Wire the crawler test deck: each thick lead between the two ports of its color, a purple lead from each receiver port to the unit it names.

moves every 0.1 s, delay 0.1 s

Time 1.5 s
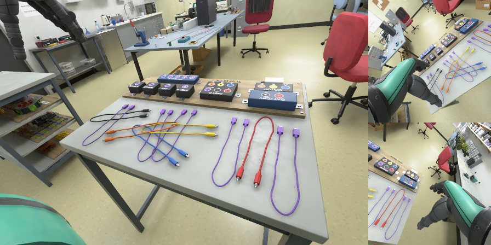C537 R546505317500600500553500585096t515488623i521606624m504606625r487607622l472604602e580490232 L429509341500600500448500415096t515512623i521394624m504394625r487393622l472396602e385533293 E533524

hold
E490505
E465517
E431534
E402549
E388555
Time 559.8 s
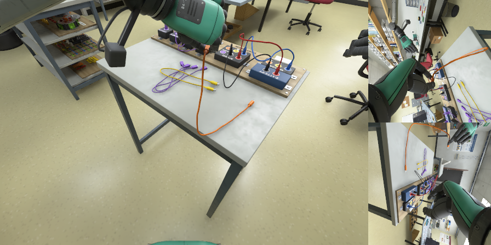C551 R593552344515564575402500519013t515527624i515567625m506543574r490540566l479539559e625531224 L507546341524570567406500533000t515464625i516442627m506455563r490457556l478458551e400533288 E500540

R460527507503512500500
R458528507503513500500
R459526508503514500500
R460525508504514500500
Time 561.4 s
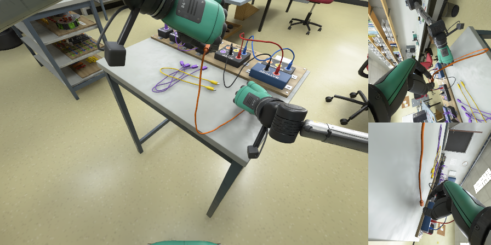C551 R548595352550557566423495563013t515527624i515567625m506543574r490540566l479539559e615552261 L507546341524570567406500533000t513464624i516442627m506455563r490457556l478458551e400533288 E500540

hold
R502503502501501500500t500502500i500499500
R504506504501502500500t500508498i501493498m500500499r500500499l500501499
R504511503t500503499i500497499m500501500r500500499l500501500
R502512502500501500500t500509498i501492498m500500498r500500498l500501499
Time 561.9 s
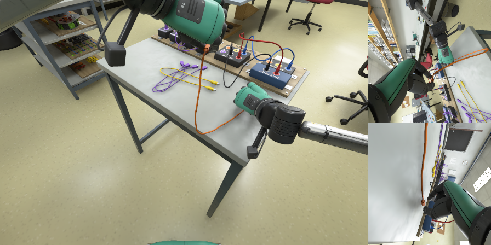C551 R549597353551556565424494564007t515531624i516563624m506543574r490540566l478539559e615552261 L507546341524570567406500533000t513464624i516442627m506455563r490457556l478458551e400533288 E500540

R501512500t500499501i500502501m500500501r500500501l501500501
R500508500t501506499i501495499m500500499r500500499l501500499
R500505500t500494502i499504502m500500501r500500501l500500501
Rt502493501i499504501l500500501
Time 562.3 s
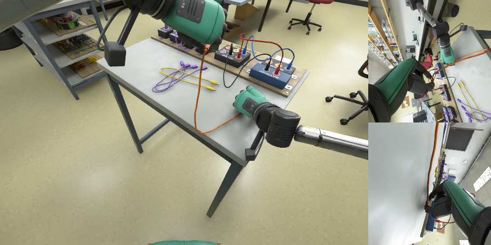C551 R550600353551556565424494565002t514535623i516561624m506544573r490540565l479539559e614554261 L507546341524570567406500533000t513464624i516442627m506455563r490457556l478458551e400533288 E500540

Rt502491502i499505502
Ri499506501
Rt504494501
Rt504495501
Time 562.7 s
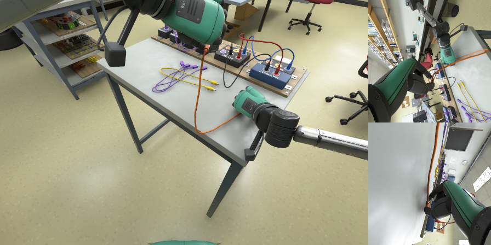C551 R550600353551556565424494565009t512529624i515564625m506544574r490540566l479539560e614554261 L507546341524570567406500533000t513464624i516442627m506455563r490457556l478458551e400533288 E500540

Rt504500501i500499501
Rt503504500i500495500
Rt503505500i501494500
R502503500t503506500i501492499
Ri501491499
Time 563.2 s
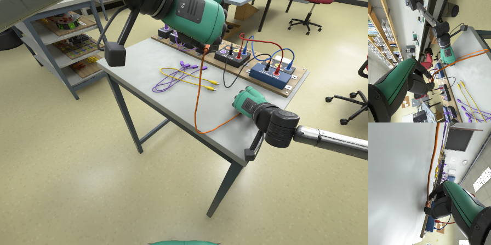C551 R549600353551556566424494564009t512530624i515564626m506544574r490540566l479539560e614554262 L507546341524570567406500533000t513464624i516442627m506455563r490457556l478458551e400533288 E500540

Rt502505500i501491499
Rt502506500i501491499
Rt502506500i501490499
Rt502503499
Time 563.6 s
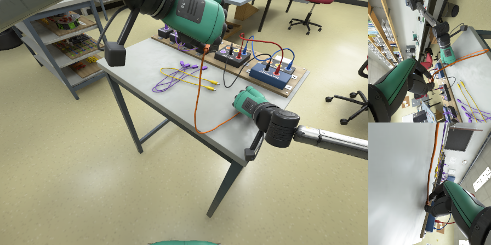C551 R549600353551556566424494564002t513535625i515560627m506544574r490540566l479539560e614554261 L507546341524570567406500533000t513464624i516442627m506455563r490457556l478458551e401533288 E500540

Rt502508497i502486495m500500499r500500499l500500499 Lt503491498i502512496
Rt503515494i503480492m500500497r500500497l500500497
Rt503518493i504478491l501500497
Rm500500497r500500497
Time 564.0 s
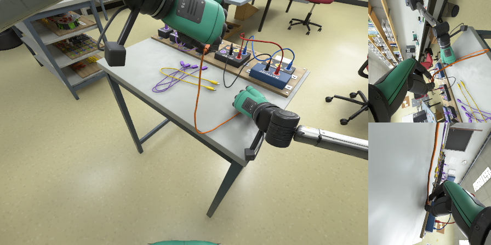C551 R549600353551556566424494564000t514537624i515558627m506544573r490540565l479539559e614554261 L507546341524570567406500533001t514465625i516443626m506455563r490457556l478458551e401533288 E500540

Rt503517494m500500497r500500497l501501498 Lt501488496i501509497
Rm500500497l500500498
Rm500500497r500500497l500500498
Rm500500497r500500497l500500498
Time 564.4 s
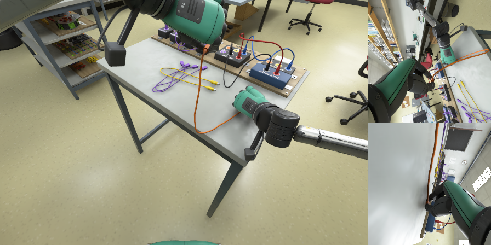C551 R549600353551556566424494564000t514537624i516558627m506544569r490540561l479540555e614554261 L507546341524570567406500533000t514464624i516443627m506455563r490457556l478458551e401533288 E500540

hold
Ri504478491m500500497r500501497l500501498
hold
hold
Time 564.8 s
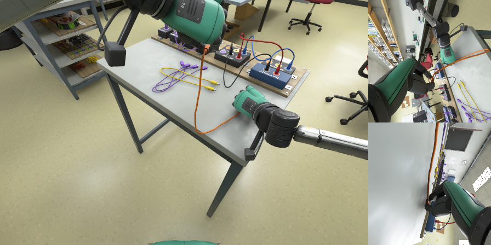C551 R549600353551556566424494564000t514537624i516558627m506544566r490540558l479540553e614554261 L507546341524570567406500533000t514464624i516443627m506455563r490457556l478458551e401533288 E500540

R500497499498501501500m500501498r500501499l500501499 L499497505498497499500
R499490499496501502500 L498493509495494497500
R499481499494500504500 L498491512490489493500
R499475499492500507500t502512496i501485494r499501499l500501499 L498491512487484490500e501494500
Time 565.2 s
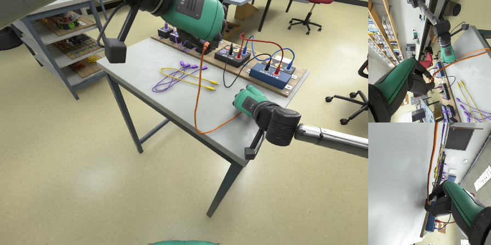C551 R549599353551558564424494565000t513537624i517557626m506545563r490542557l478541552e614553261 L507545343522572566404503530000t514464624i516443627m506455563r490457556l478458551e401533288 E500540

R498469498489500510500t502508498i500489497 L497492511485481489500
R498465498486500512500 L497492510484480489500
R498461498484500514500t503511497r500501500l501499500 L498494509484480488500
R498458499482501516500i502489496 L498494509484480488500
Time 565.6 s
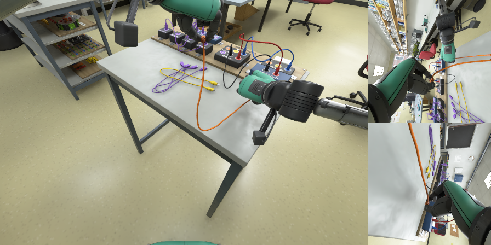C551 R548588352543572555425495566001t513535625i516557627m506545563r490542556l478542551e616547261 L506542347519581555402520504000t514464624i516443627m506455563r490457556l478458551e401531289 E500540

R498456498481501517500t503514496i502488496 L498495509484480488500
R497456497481501518500t502512496i502489496e498482508 L498494508484480489500
R497457497482502518500t502511497i501490497 L498494508484480489500
R498457498482503518500 L497494509484480489500e502495501
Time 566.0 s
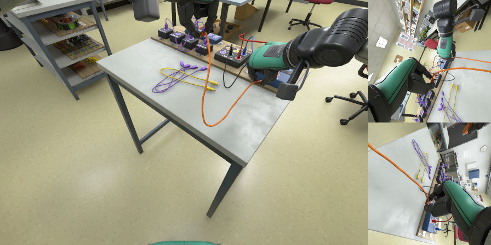C551 R547572351525590534427495568001t514535625i516557626m506545563r490543556l478541551e616540263 L505540350519589541410533472000t514464624i516443627m506455563r490457556l478458551e402530289 E500540

R498457499483504519500i502490497 L497494509484480488500e503494501
R499457500483506519500 L497495508484480488500e503495501
R500457501484507518500 L497496508484480488500
R501456503485508518500m500500501 L497495508484481489500
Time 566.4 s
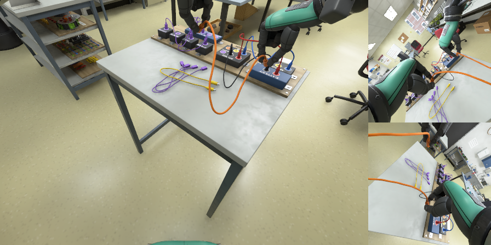C551 R546557350506599513431494572001t514535625i516557627m506545563r490543556l478541551e614535267 L504538353524593528425536445000t514464624i516443627m506455563r490457556l478458551e403529289 E500540

R502457506485509518500 L497495508484481489500
R503458509485509518500 L497495508484480489500
R505463515487510517500 L497495508484480489500
R506470521488511516500 L496495508484480489500
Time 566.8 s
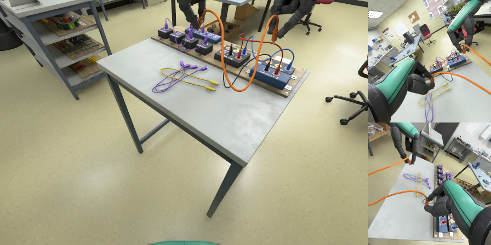C551 R545537351478597490443496582001t514535625i516557627m506545564r490543556l478541551e609532273 L503537356534593513452529417000t514464624i516443627m506455563r490457556l478458551e405528290 E500540

R507483526490511514500 L497495508484480488500
R506495527491510512500 L496496509484480488500
R505504524493508509500i501489496 L496495511485481489500e505495502
R504507519495506507500t503513496i502487495m500500499 L496493512486482490500e507493503
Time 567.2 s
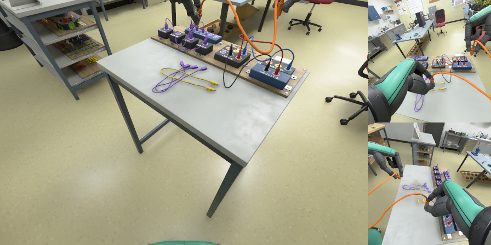C551 R547529360458588480456499590001t514535625i516557627m506545564r490543556l478541551e603530280 L502535359547588504481515403000t514464624i516443627m506455563r490457556l478458551e407528292 E500540

R504507513497504505500t502511497i501490497 L496492510489487493500e506494502
R502506508498503503500 L497494508494493496500
R501503503 L498495505498497498500
Rt502510497m500500501
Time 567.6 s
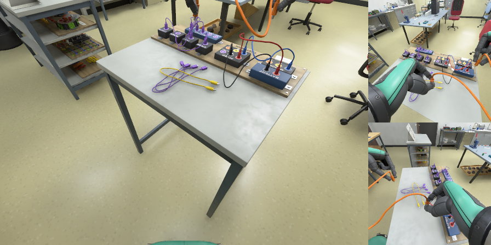C551 R548531366450584478461501592000t514536625i516557627m506545563r490543556l478541551e601531282 L501532363555583500500500400000t514464624i516443627m506455563r490457556l478458551e409525292 E500540

hold
hold
B501501499
B503503497
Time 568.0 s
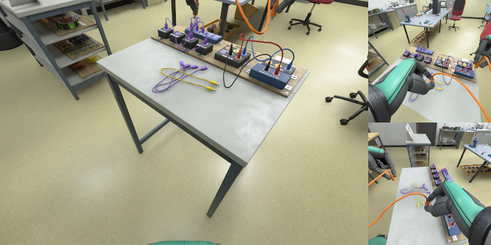C551 R548532366450584478462501593001t514536625i516557627m506545564r490543556l478541551e601531282 L501532364556583500501500400000t514464624i516443627m506455563r490457556l478458551e410525293 E500540

B507507493
B511510488
Lt502490497i502511496 B515514484
B518517480
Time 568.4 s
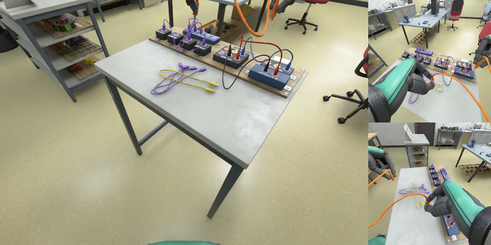C551 R548532366450584478462501593001t514536625i516557627m506545564r490543556l478541551e601531282 L501531364556583501501500400000t514464624i516443627m506455563r490457556l478458551e410525292 E500540

B522521476
B525524472
B528527469
B531529467
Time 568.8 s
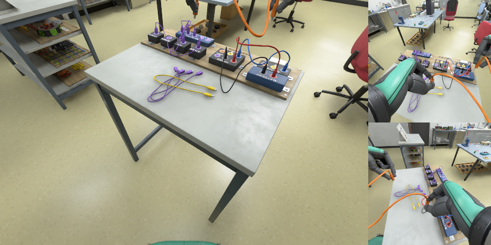C551 R548532366449584478462501593001t514536625i516557627m506545564r490543556l478541551e601531282 L501531364556583501501500400000t514464624i516443626m506455563r490457556l478458551e410525291 E500540

B534531464
B536533461
B538535459
L500500500 B540537457
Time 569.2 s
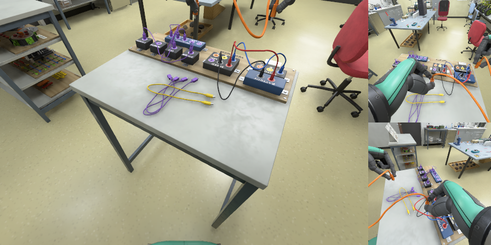C551 R548532366450584478462501593001t514536625i516557627m506545564r490543556l478541551e602531282 L501532364556583501501500400000t514464624i516443626m506455563r490457556l478458551e410525290 E500540

B542538456
B542538454
B543539454
B543539454
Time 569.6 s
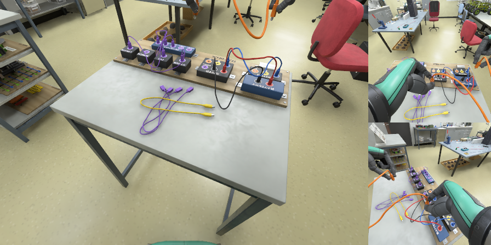C551 R548532366450584478462501593001t514536625i516557627m506545564r490543556l478541551e602531282 L501532364556583501501500400000t514464624i516443626m506455563r490457556l478458551e411525289 E500540

B543539454
B542538455
B542538455
B541537457
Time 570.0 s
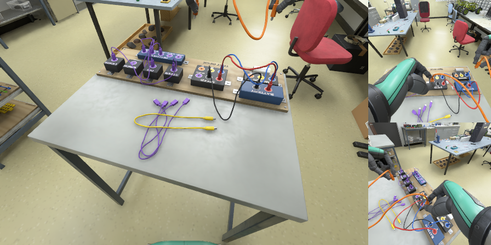C551 R548532366450584478462501593001t514536625i516557627m506545564r490543556l478541551e602531282 L501532364556583501501500400000t514464624i516443626m506455563r490457556l478458551e411525289 E500540

B539535458
B536534461
B534532463
B532530466
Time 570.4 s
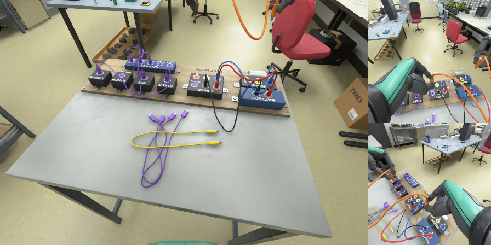C551 R548532366450584478462501593001t514536625i516557627m506545564r490543556l478541551e602531282 L501532364556583500501500400000t514464624i516443626m506455563r490457556l478458551e410525290 E500540

B529526469
B526524472
B522521475
B519518479
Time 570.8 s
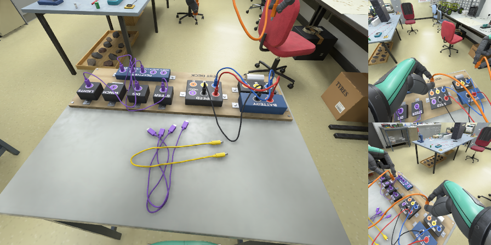C551 R548532366450584478462501593001t514536625i516557627m506545564r490543556l478541551e602531282 L501532364556583500501500400000t514464624i516443626m506455563r490457556l478458551e410525290 E500540

B515515483
B512511487
B508508491
hold
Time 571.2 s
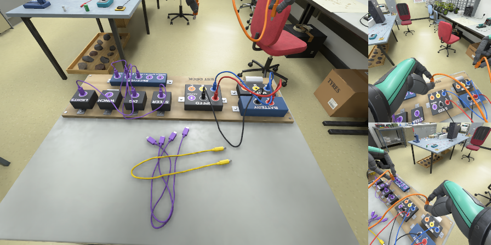C551 R548532366450584478462501593001t514536625i516557627m506545564r490543556l478541551e601531282 L501532364556583500501500400000t514464624i516443626m506455563r490457556l478458551e410525292 E500540

hold
hold
hold
hold
